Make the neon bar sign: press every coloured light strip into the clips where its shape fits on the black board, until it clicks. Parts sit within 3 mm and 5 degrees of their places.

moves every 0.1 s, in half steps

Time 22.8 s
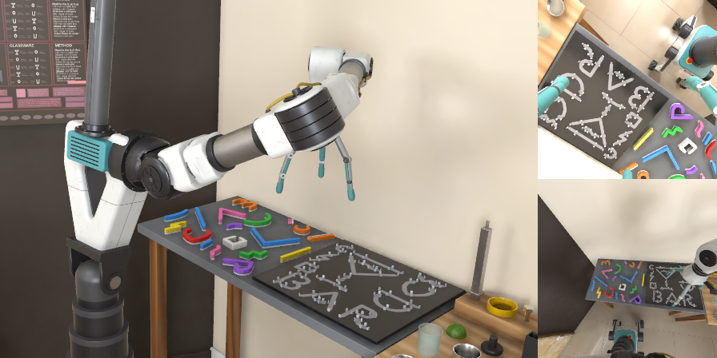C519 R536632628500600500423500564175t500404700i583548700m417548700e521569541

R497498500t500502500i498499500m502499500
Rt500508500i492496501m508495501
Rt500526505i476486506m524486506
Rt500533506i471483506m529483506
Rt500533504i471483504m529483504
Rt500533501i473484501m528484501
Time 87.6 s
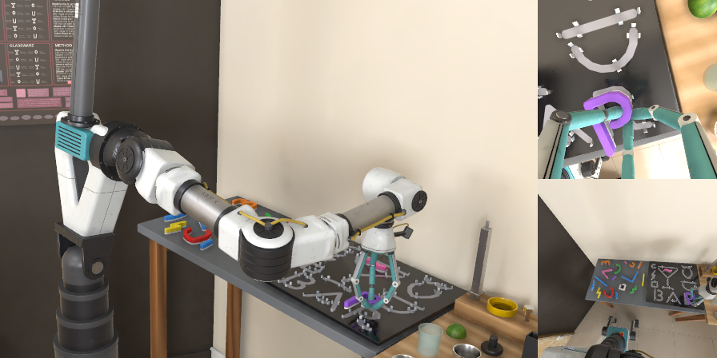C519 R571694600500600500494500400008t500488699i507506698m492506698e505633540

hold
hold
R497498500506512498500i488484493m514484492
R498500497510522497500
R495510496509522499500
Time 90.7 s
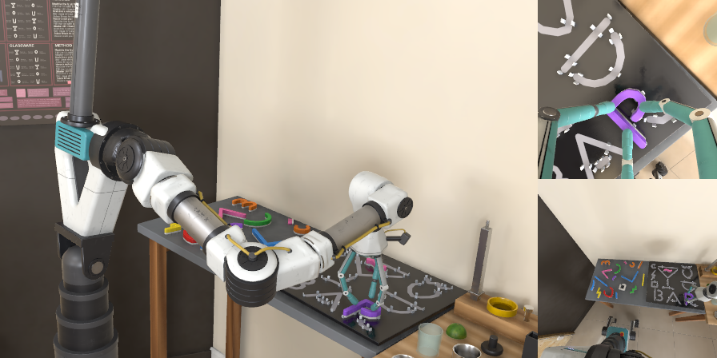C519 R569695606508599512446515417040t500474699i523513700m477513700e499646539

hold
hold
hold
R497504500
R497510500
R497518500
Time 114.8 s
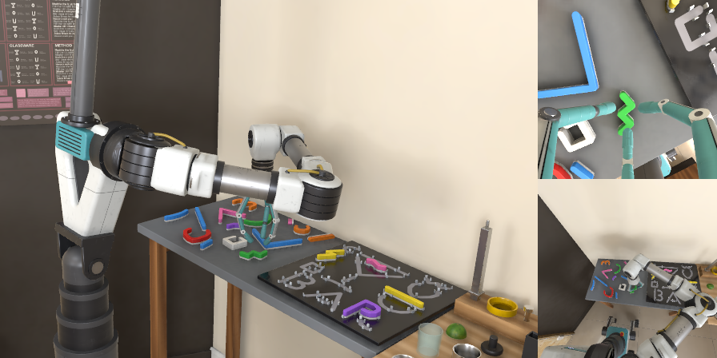C519 R501693686501600499473499404037t500475699i521512699m479513699e533627602

R373520577501470502500
R399528561501476502500
R434530538503484500500
R464524521
R483514507
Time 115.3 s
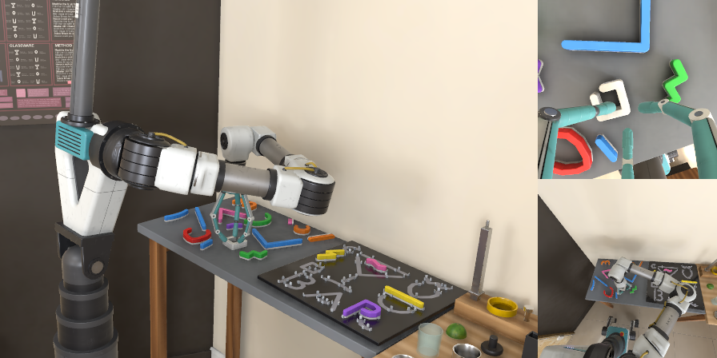C519 R484698696501600500487500401037t500475699i521512699m479513699e531632621

hold
hold
hold
hold
R500512503498500501500t500504500i497498500m504497500
R501526504
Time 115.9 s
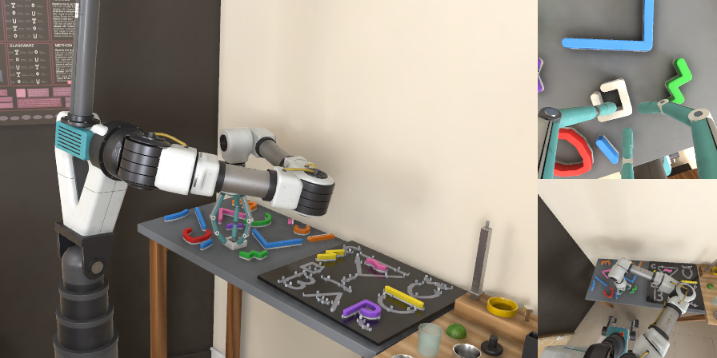C519 R484700697500600500487500401032t500477699i519511699m481511699e530633621

R498530504t500504500i497498500e499508496
R498524501t500504500i497498500m504498500
Rt500504500i497498500m504498500
R498504501t500504500i497498500m504498500
Rt500504500i497498500m504498500
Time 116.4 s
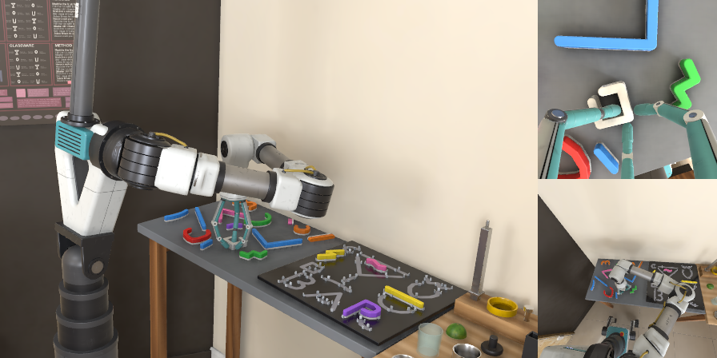C519 R484704697500600500487500401020t500483699i515508699m486508699e530634621

Rt500504500i497498500m504498500
Rt500504500i497498500m504498500
Rt500504500i497498500m504498500
Rt500502499i497499499m503498499
Rt500507497i490495496m510493495
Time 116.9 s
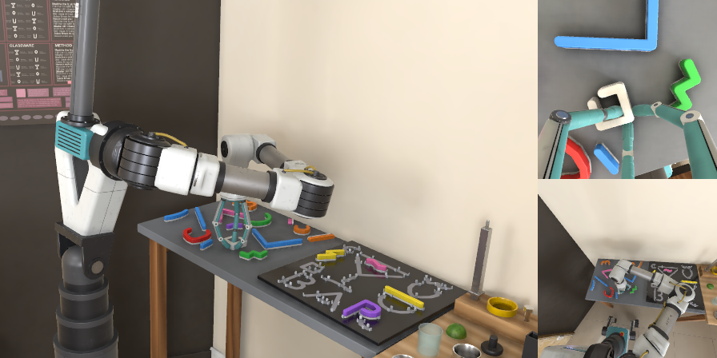C519 R484704697500600500487500401014t500486699i513507699m489507700e530634621

R497488500t500513495i483491493m517489492
R497476500500502500500t500512496i485492494m515491493
R502454496500506500500t500511496i486493495m514491494
R513438491500514500500
R537432476500534500500
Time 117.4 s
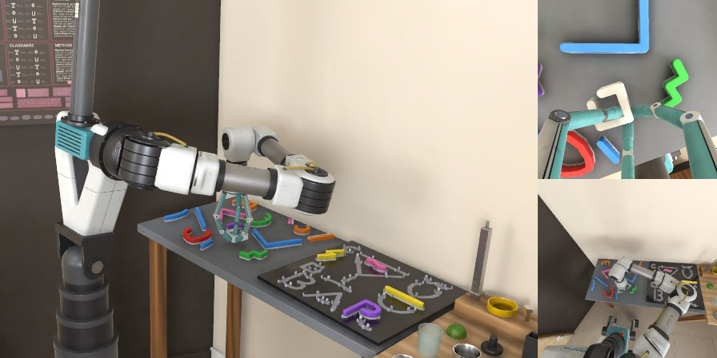C519 R486697696500600500482500402011t500488698i511506698m491506699e531632621

R564440459500556500500
R585458443500574500500
R595476436500582500500
R599488436499586498500
R599496436499588498500
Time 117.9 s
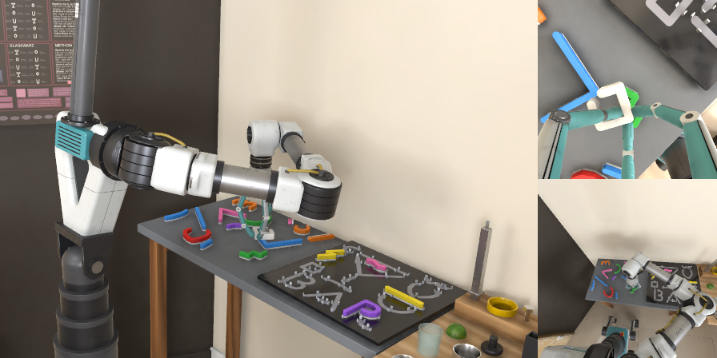C519 R504690684499600500434500425011t500488698i511506698m491506699e533628603

R602498436499588498500
R601498434499588498500
R601500434499588498500
R597504437499586498500
R585514443499578498500e485488432
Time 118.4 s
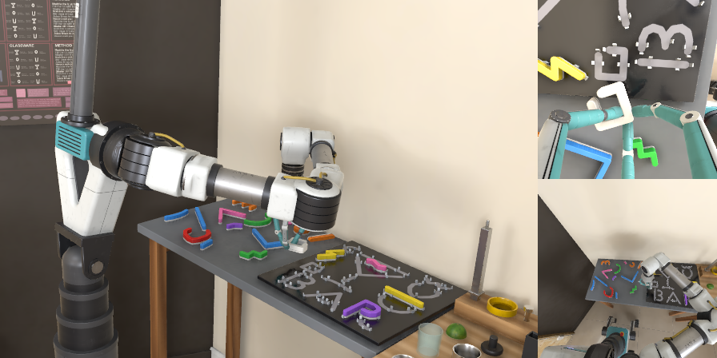C519 R525691671500600500402500479011t500488698i511506698m491506699e530626584

R570520454499564498500
R547520469499544498500
R527516483500526500500
R511510492
Rm513490494
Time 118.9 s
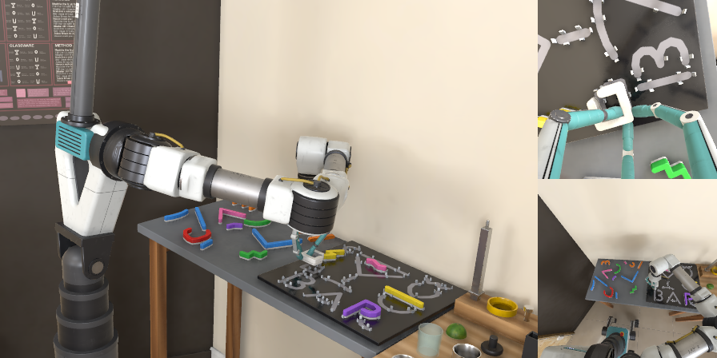C519 R534695665499600500400499505011t500488698i511506698m491506699e528625577

hold
hold
R497498500502504499500
R497500500503508498500
R497508500503508498500
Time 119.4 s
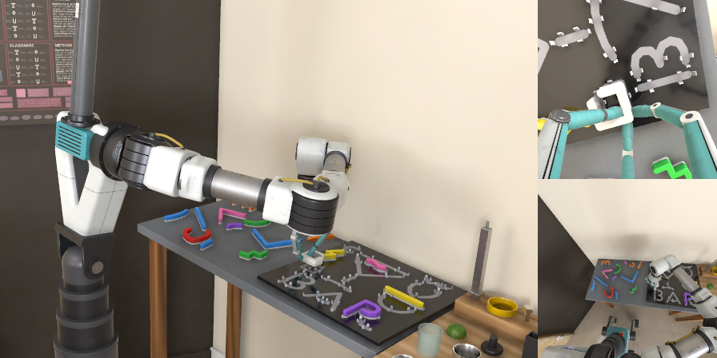C519 R534695665500600501400500507011t500488698i511506698m490506699e528625576

R497514500502506499500
R498518501
R498518501
R498516501
R497514500
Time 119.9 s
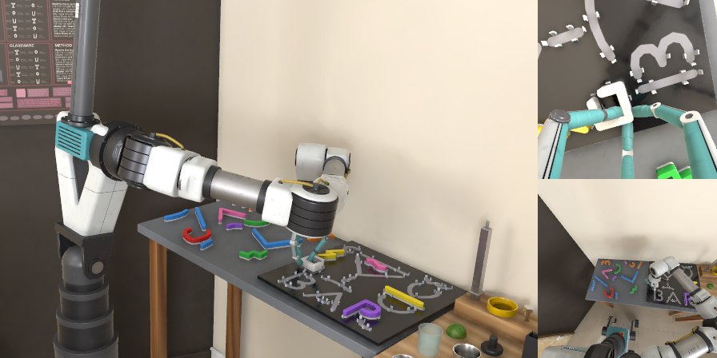C519 R534699665500600501400500509011t500488698i511506698m490506699e528626576

R497510500
R497506500
R497502500
hold
hold
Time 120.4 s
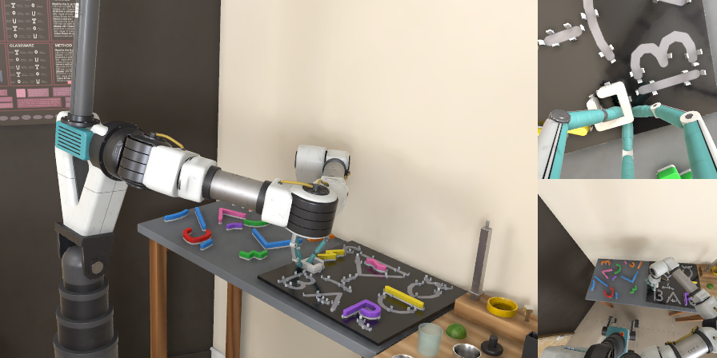C519 R534701665500600501400500509011t500488698i511506698m490506699e528627576

Rt500505498i493496497m507495497
R497496500t500499500i500499500m501500500
Ri501500500m499500500
Rt500499500i501501500m499501500
R497490500t500498500i502501500m498501500
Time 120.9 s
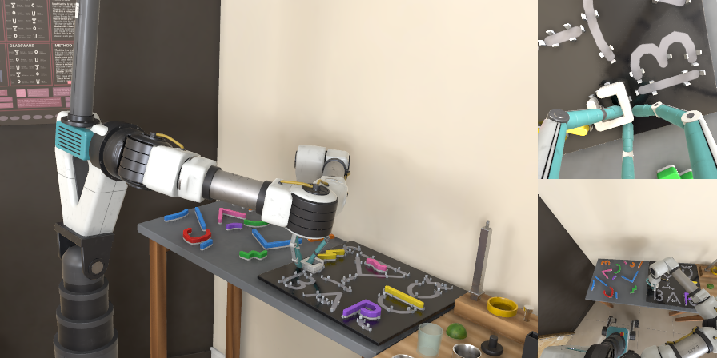C519 R534700665500600501400500509016t500486698i513507699m488507699e528627576

R497484500t500497500i502501500m498501500
R497474500t500490500i508504500m491504500
R500470500500502500500t500489501i509505500m489506500
R516474498499516498500i508505501
R536480496498534497500
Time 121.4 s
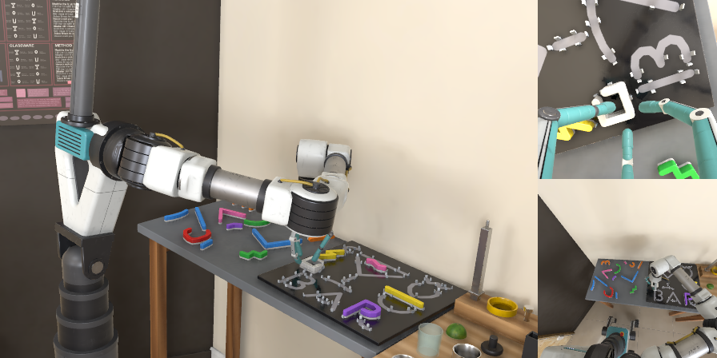C519 R535696665501600501401500514040t500474699i523513699m477513699e528625576

R550488494498544494500t500499500
R551494492498546494500t500499500
R535498494498532494500
R518498497498518497500
R504498499
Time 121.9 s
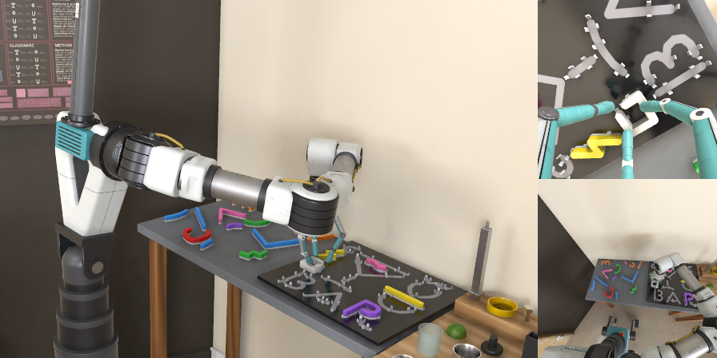C519 R544695664503600499407504537041t500473699i523513700m477514699e528625576

hold
R497504500
R497510500
R497518500
R497520500
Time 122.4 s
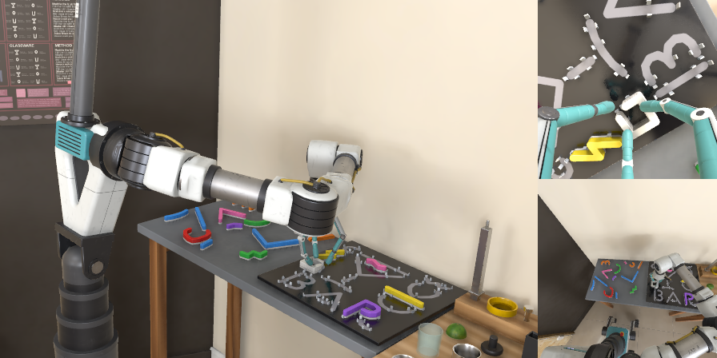C519 R544697664503600499407504537041t500473699i523513699m477513699e528625577

R497524500
R497528500
R499528498
Ri500502502m499502502
Ri500503503
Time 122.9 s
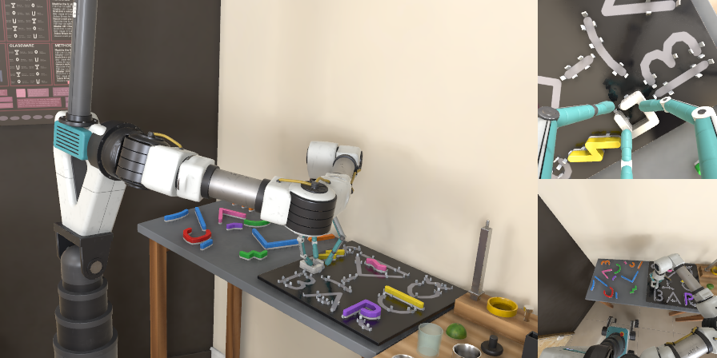C519 R543697664503600499407503537040t500473699i524512698m477512698e528626577

Ri500504503m499503503
hold
Rm499504503
R499520498t500502500i498501502m501501502
R499510498t500508498i492497499m508496499
R487496509499494498500t500519494i478489493m522488493
R468480531499484498500t500528489i463481485m536480485
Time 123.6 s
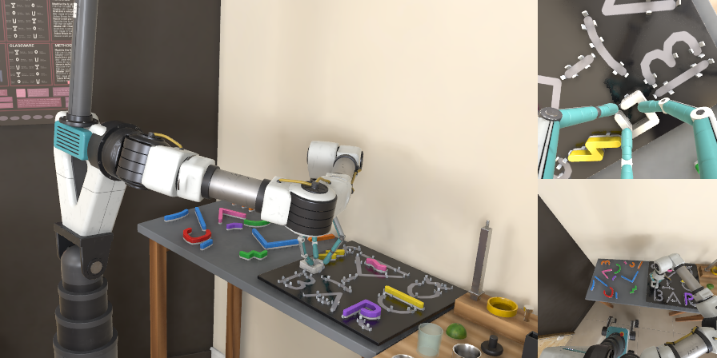C519 R543698664503600499407503537023t500483697i516508696m484508697e528626577

R440466561499468498500t500493503i506504503m494504503e515496551
R411464592500454500500e520498582
R392478610498444501500i516511507
R385488621500440503500t500495501
R383496622500440503500
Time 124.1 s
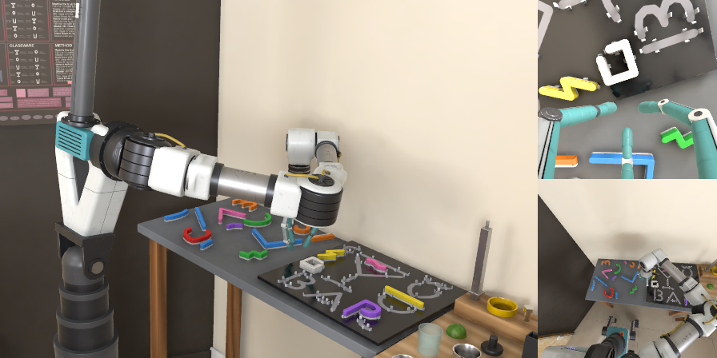C519 R527693682502600499400502506036t500476700i521512699m479512699e532627594

R386504622500440503500
R393514612500444503500
R410524595501452502500
R433528568501466502500
R461526538501480502500
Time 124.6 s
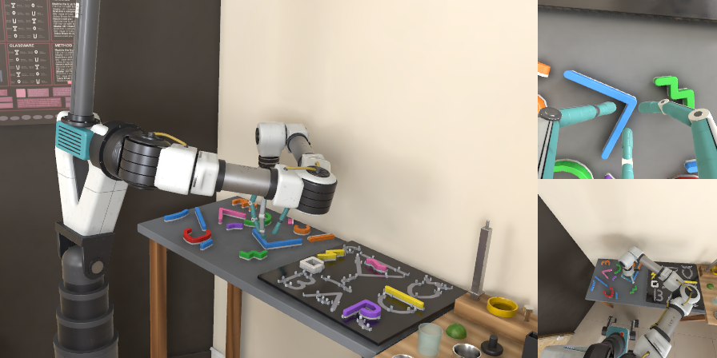C519 R507696704501600499405501469037t500475700i521512700m478512699e531631620

R480518517
R492510506
hold
hold
R497498500
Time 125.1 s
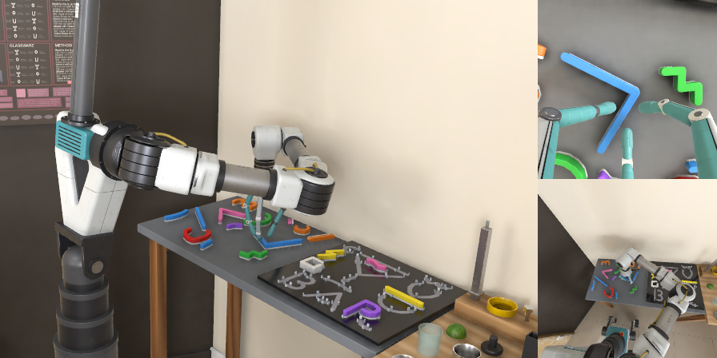C519 R505699706500600500406500465037t500475700i521512700m478512699e530633622

hold
R497500500t500503500i498498500m503499500
R498512501t500505500i496497500m504498500
R498524501t500505500i496497500m504498500
R498528501t500505500i495498500m504498500
R498522501t500505500i495498500m504498500
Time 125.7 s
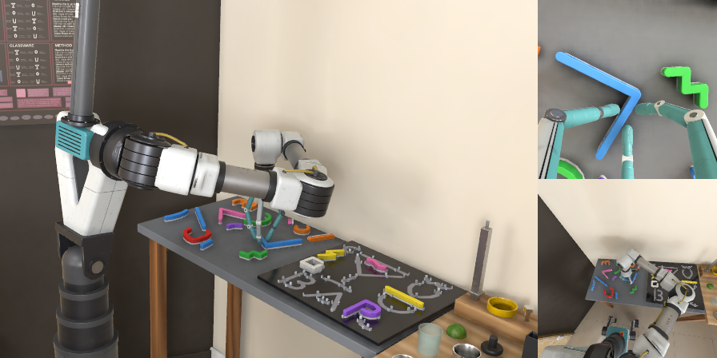C519 R505703707500600500406500465024t500482699i516509700m483510699e530634622

Rt500505500i495498500m504498500
Rt500505500i496497500m504497500
Rt500505500i496497500m504497500
Rt500499500i500499500m504497500
Rt500499500m505497500
Rm505497499
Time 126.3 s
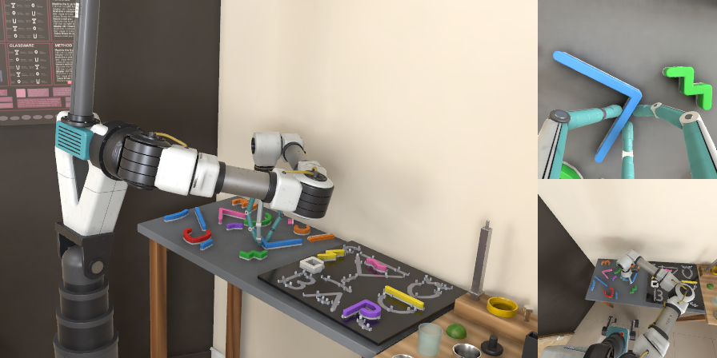C519 R505704707500600500406500465016t500484700i512507700m489507700e530635622

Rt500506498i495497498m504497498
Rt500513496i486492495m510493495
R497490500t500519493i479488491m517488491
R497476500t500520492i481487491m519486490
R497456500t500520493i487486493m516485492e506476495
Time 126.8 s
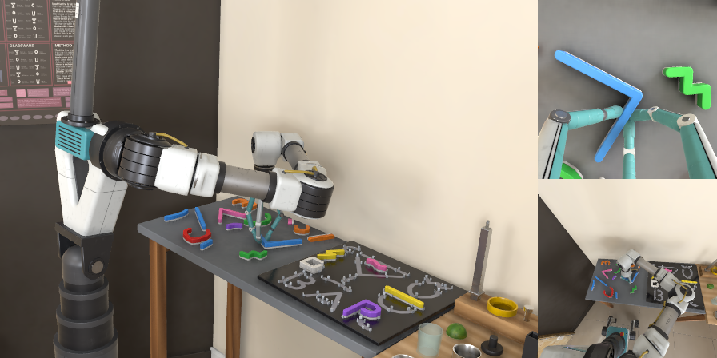C519 R505703707500600500406500465007t500487699i504506697m494506698e530634622

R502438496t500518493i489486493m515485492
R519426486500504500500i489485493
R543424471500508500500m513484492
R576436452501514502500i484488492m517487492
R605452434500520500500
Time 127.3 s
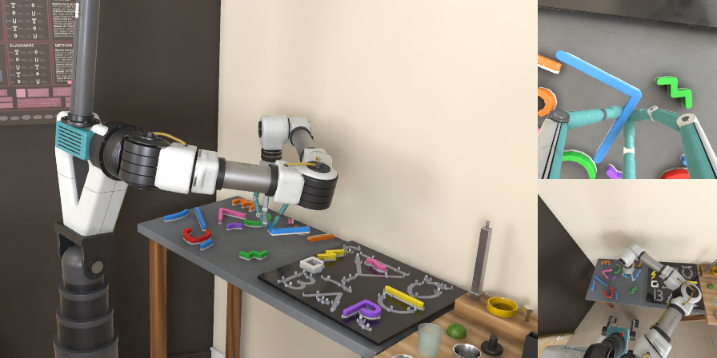C519 R511690703500600500405500469006t500486699i504505697m496505697e532627617

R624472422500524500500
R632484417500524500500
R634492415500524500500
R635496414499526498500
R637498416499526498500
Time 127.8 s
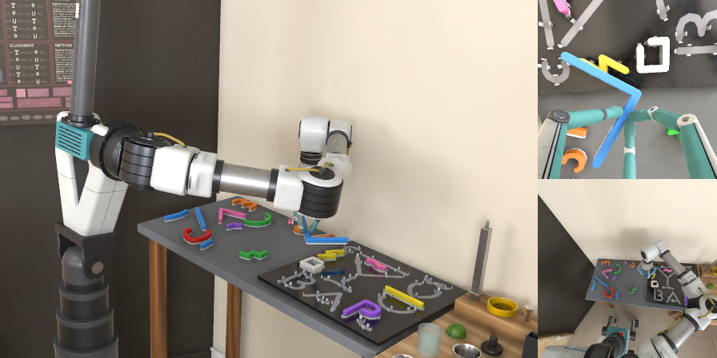C519 R538686686499600501401499486006t500486699i504506697m496506698e533624597

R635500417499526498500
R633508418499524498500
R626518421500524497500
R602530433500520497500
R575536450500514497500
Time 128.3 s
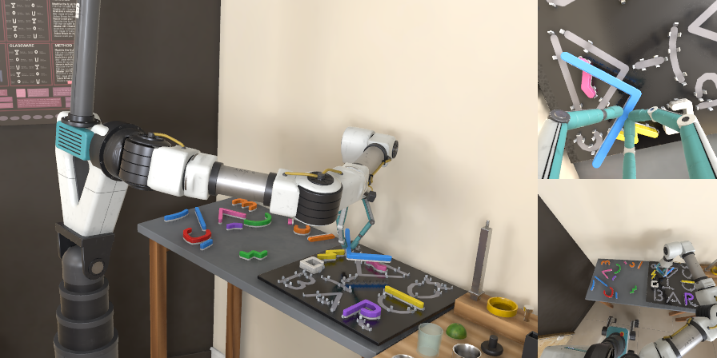C519 R566689669499600500400499503006t500486699i504506697m496506698e531624587

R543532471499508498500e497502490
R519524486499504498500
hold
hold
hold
